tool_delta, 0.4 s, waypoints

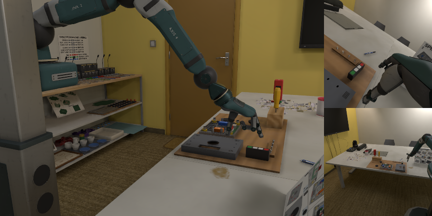R 274 293 876, 13 97 19, 92 -5 -39, 64, tips 15 -7 124, 15 101 125, 6 44 74. Base. Camera 416, 0 22 97, 100 1 0

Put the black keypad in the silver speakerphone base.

R554538541500515511499t500501500i500500500m500500500 B500500500
